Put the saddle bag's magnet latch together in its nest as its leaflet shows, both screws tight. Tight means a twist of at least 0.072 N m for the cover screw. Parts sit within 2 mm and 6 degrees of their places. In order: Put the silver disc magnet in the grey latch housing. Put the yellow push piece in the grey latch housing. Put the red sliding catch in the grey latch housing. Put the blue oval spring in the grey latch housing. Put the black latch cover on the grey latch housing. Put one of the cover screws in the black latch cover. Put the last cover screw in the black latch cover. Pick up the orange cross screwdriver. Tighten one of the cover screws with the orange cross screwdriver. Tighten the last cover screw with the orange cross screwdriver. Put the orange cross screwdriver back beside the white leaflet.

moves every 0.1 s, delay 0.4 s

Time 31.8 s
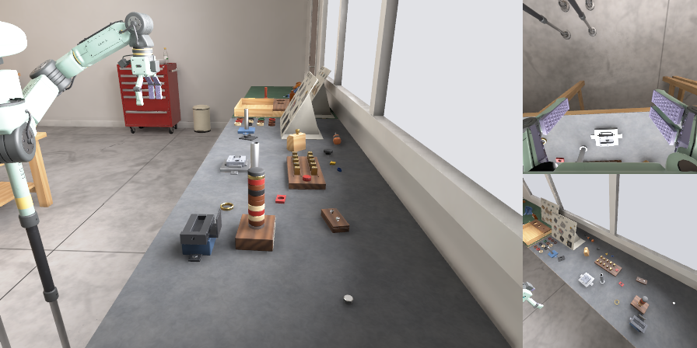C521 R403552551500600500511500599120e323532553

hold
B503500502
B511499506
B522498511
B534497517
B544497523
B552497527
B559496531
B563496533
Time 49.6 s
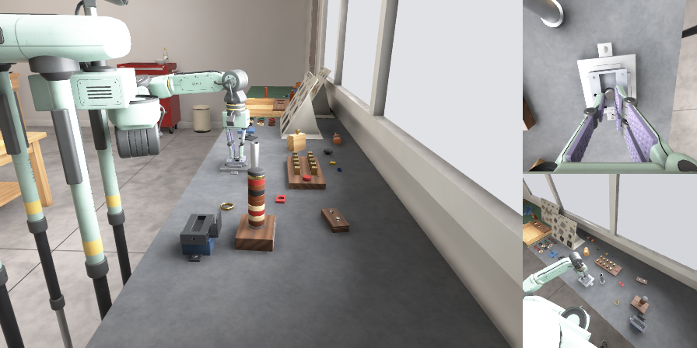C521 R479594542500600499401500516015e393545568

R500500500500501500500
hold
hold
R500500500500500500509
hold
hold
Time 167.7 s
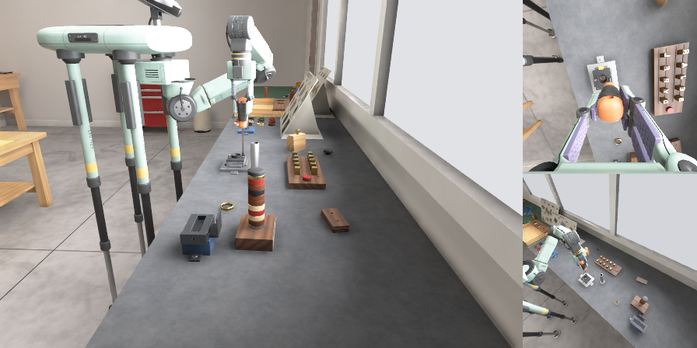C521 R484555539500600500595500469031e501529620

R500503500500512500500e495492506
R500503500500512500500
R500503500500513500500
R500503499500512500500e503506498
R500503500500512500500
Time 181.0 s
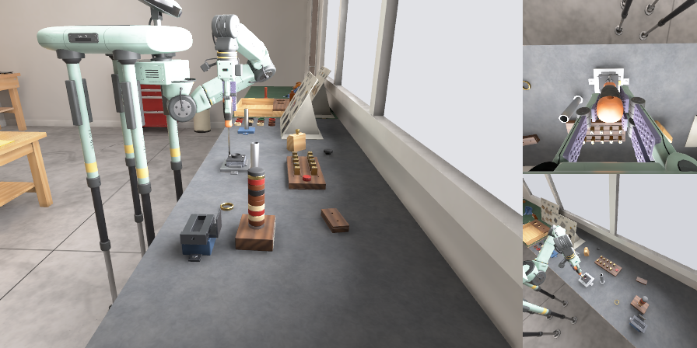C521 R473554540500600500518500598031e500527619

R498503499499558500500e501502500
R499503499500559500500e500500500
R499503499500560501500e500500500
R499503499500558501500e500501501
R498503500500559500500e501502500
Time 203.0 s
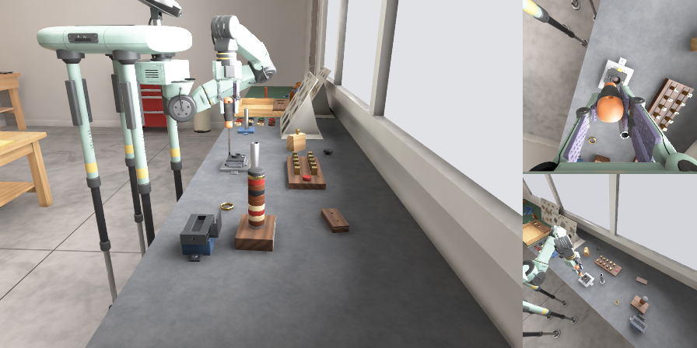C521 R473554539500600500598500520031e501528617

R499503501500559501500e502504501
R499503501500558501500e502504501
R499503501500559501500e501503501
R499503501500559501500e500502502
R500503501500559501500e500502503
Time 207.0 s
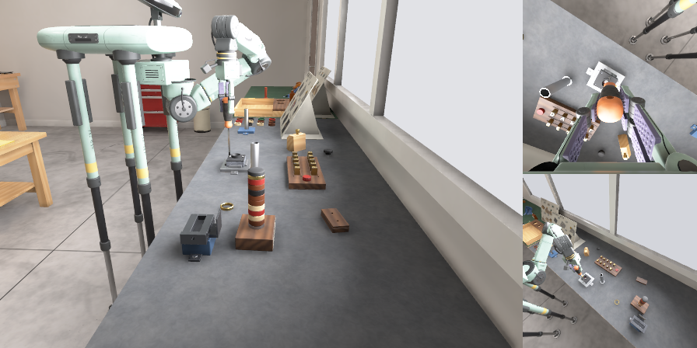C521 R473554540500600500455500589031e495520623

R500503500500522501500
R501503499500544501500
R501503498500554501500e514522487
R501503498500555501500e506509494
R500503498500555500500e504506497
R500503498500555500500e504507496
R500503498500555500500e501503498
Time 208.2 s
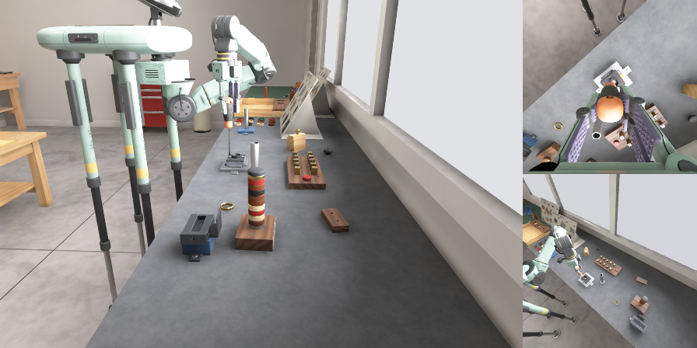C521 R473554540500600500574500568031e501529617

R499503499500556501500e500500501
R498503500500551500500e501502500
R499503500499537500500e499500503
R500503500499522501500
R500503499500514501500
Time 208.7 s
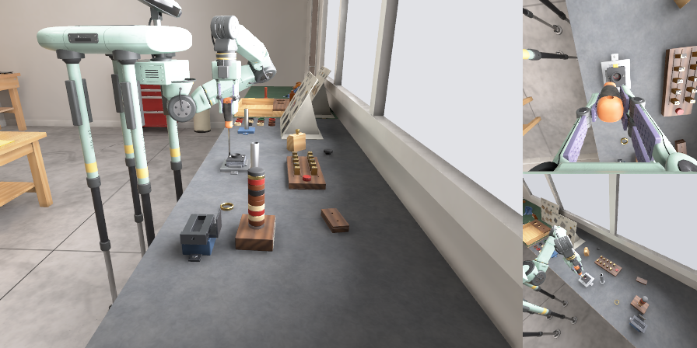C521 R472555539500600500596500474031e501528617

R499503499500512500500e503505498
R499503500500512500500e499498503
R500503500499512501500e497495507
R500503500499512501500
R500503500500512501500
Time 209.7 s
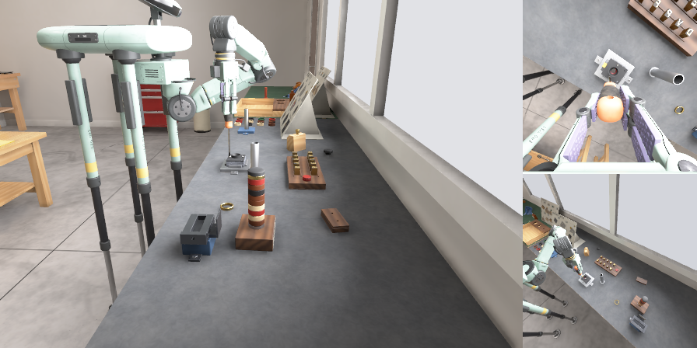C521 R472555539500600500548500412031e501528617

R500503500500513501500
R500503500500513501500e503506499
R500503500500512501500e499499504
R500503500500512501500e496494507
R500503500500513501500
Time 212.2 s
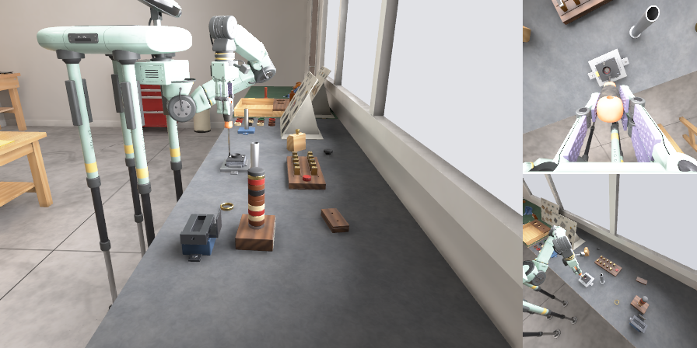C521 R471555540501600500456501410031e501528618

R500501499499495501500
R500499499
R500497499
R500495500
R500496500
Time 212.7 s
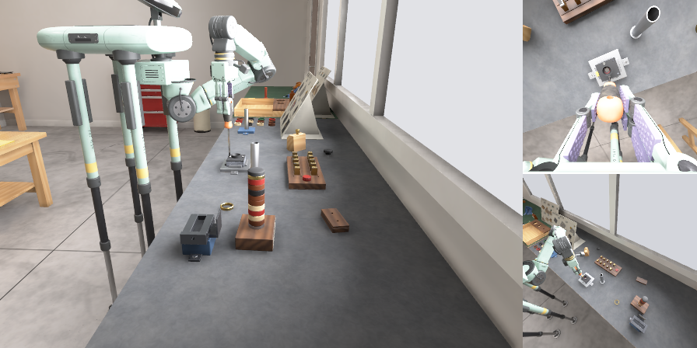C521 R471555540501600501459501409031e501528618

hold
R500499500
hold
R500497500500499499508
R504486502500495499500e494489503
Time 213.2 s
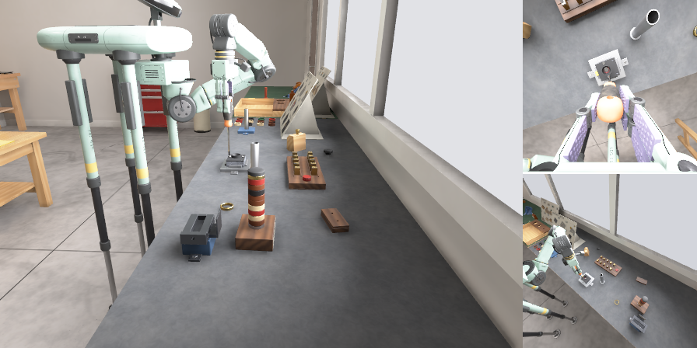C521 R471553540500600500460500408031e500527618

R509475505501487500500e489481507
R519478510501472500500e485480518
R529487515500458500500e482482528
R535493518500450500500e479483533
R535495518500450500500e481486528
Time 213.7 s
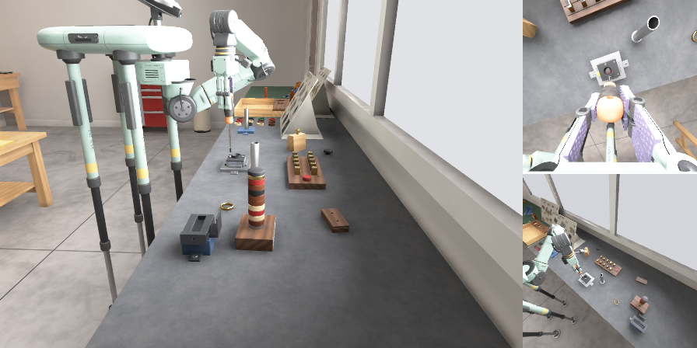C521 R473549540501600500466500406031e499525618

R534497517500450499500e489496520
R533499516500451499500e492499516
R533500516500450500500e495502513
R532500516500449500500
R531500515499449500500e494500511
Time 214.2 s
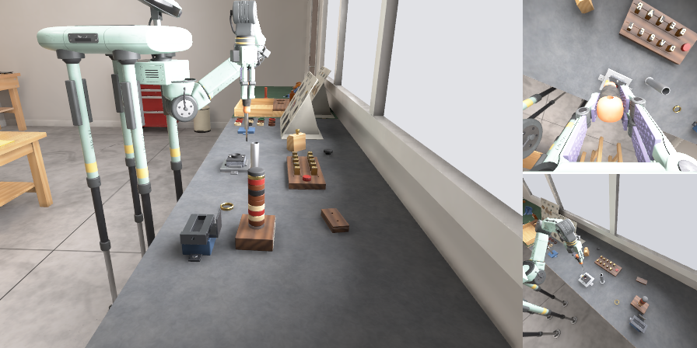C521 R489543549499600500545501411031e490516631

R531500514499449500500e494499509
R531500513499449500500e498503507
R531500512499449499500e496499506
R529500511498449499500e499502505
R527500510498451498500e499502504
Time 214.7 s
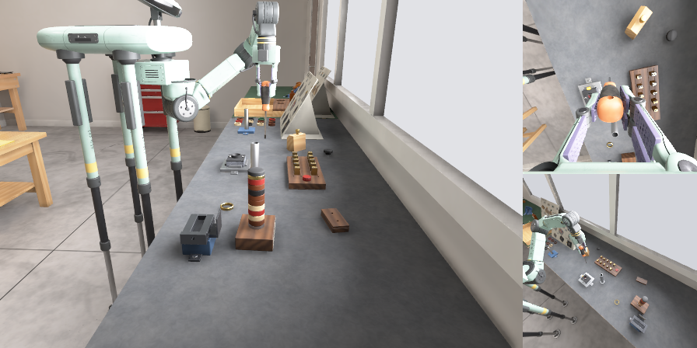C521 R506543557499600499599501483031e486516638

R525500509498450497500e500503503
R524500508498449497500e499500502
R524501508498449496500e500500500
R525501508499450495500e503502498
R526501508499451495500e503500494
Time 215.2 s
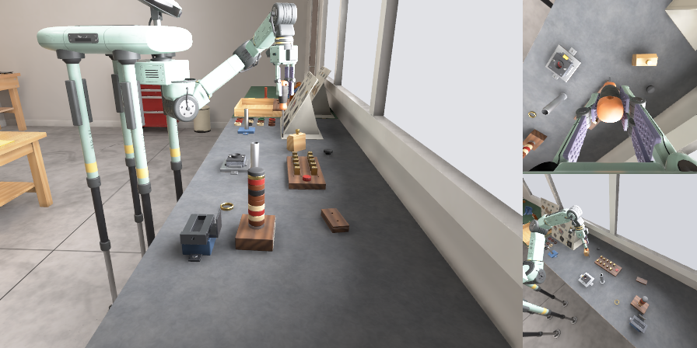C521 R521543564503600496572501569031e485517641

R529501509500449494500e505499490
R532502509502449493500e507498484
R535504508503451493500e507493478
R539505508505451493500e507490470
R542506511506452493500e511493463
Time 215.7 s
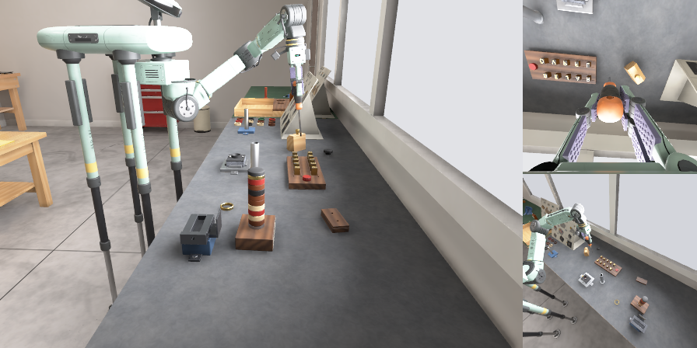C521 R535544568512599501486501599031e486517641

R546508517508457494500e513500461
R548511525509463495500e516507461
R542511536509475496500e511511477
R535511547508485496500e508511493
R528511552506492497500e504509507
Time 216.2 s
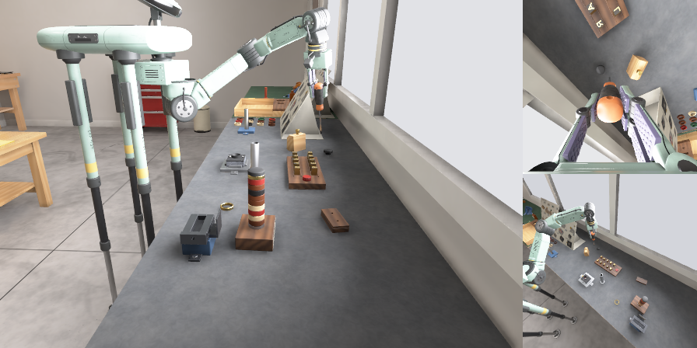C521 R556547574513597523413500549031e490515627

R524511555505495498500e503508512
R521512556504497499500e501508517
R518513558e500509521
R515514559502500500500e498508523
R513515556e497509523
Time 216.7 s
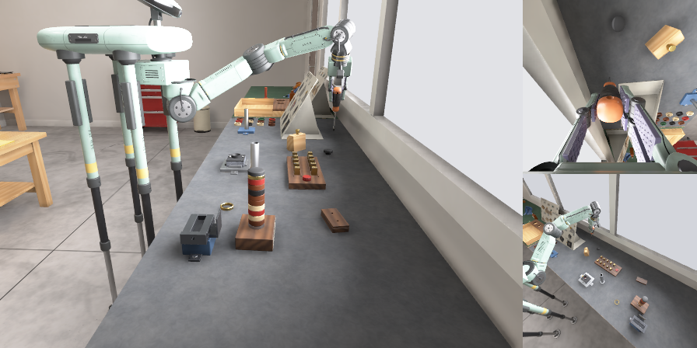C521 R575552596507592539401501515031e496520617

R510517549501501500500e498509521
R508519543e497509520
R505518530
R503515519
R501511506
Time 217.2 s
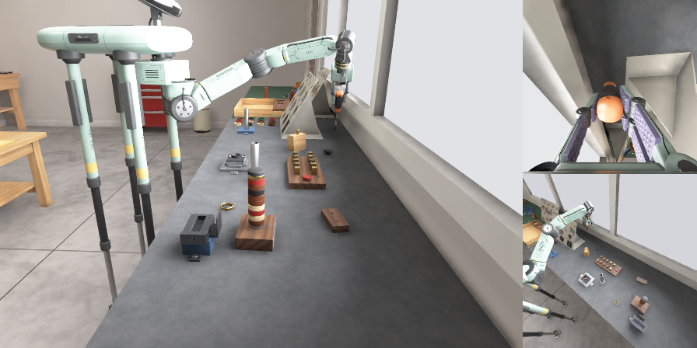C521 R584560627506590543401500513031e496524627

R499508498
R498509489
R498513484
R497517480
R497520478
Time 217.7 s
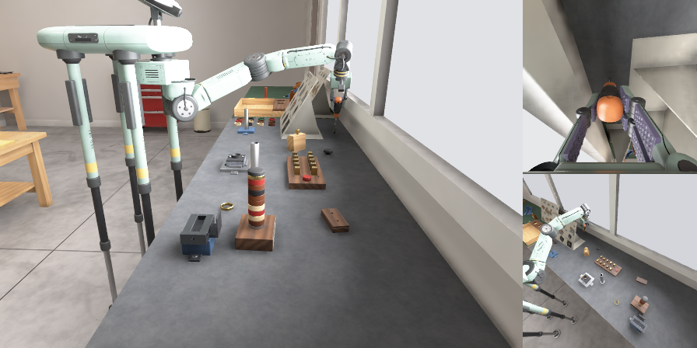C521 R585568638506590543401501514031e495528635

R496522477
R496526477e503506499
R497528480499500500500e503507499
R498531482498500500500e504511501
R498532486e505514502
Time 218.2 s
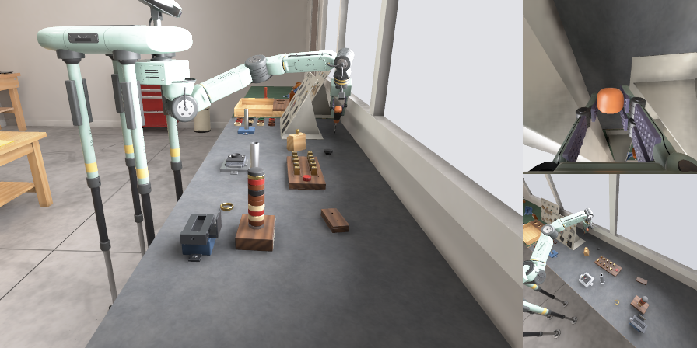C521 R584576629506590543401500514032e496531635

R499529491e504512502
R499524494499500500500
R499517496
R500511498
R500508499
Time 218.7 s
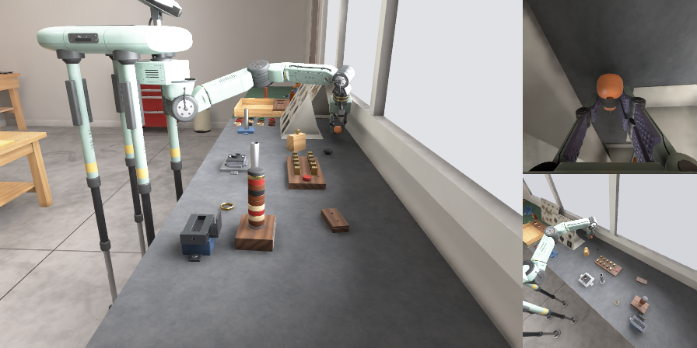C521 R583592619506590542401501514032e498536635

R500504500
hold
hold
R500500500500500500518
hold
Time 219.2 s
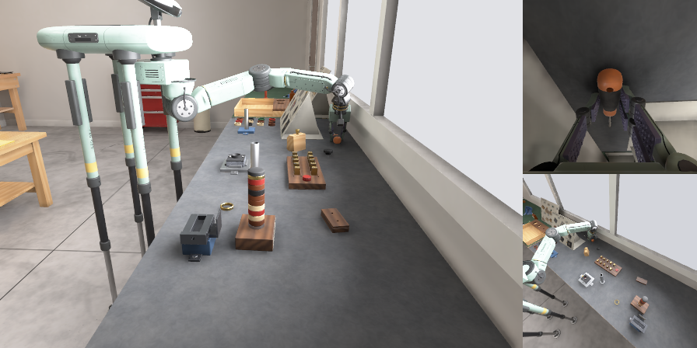C521 R583599618506591542401501514032e500540636

hold
hold
hold
hold
hold
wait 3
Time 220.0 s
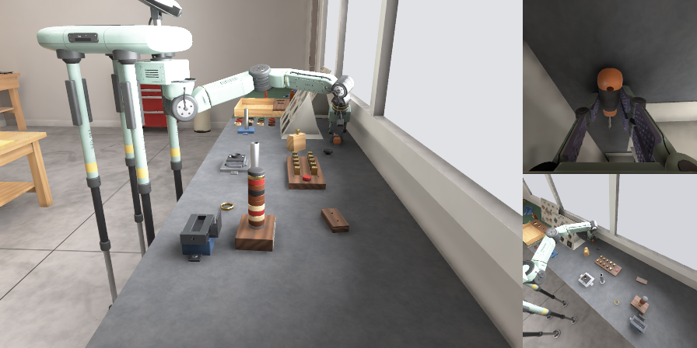C521 R583599618506591542401501514036e500540636

R499493497
R498480491
R497470485497500501500
R496469483493500501500e498486493
R495471482486500502500
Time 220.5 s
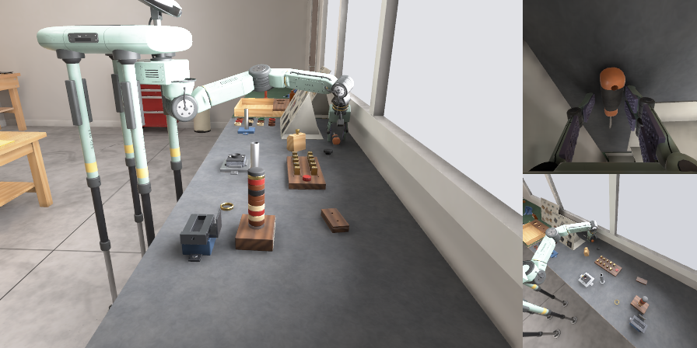C521 R583599618506591542401501514050e500540636

R495471481479500503500
R494474483476500504500
R494478485479500504500
R495481486485500502500
R496482487492500501500
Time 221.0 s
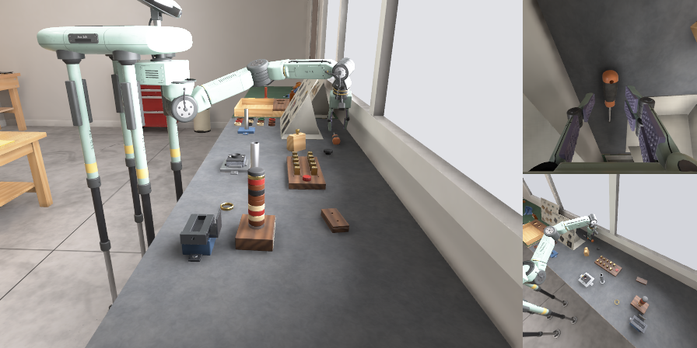C521 R581584609505596528401501514050e498535634

R496487491497500501500
hold
hold
R500500500
hold
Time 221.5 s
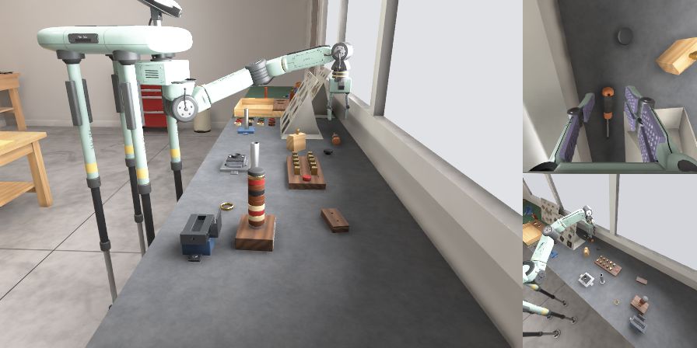C521 R578572602501600500401501514050e497534636

hold
hold
hold
hold
hold
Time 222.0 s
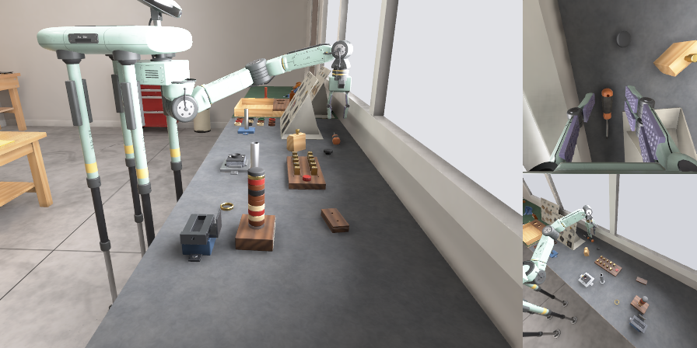C521 R578572601500600500401500513050e497534636

hold
hold
hold
hold
hold
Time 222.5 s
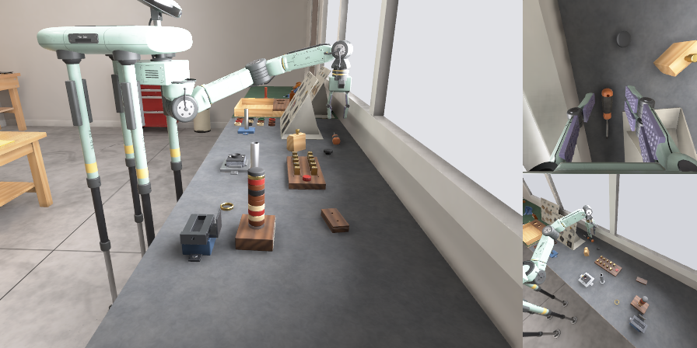C521 R578572601500600500401500513050e497534636

done
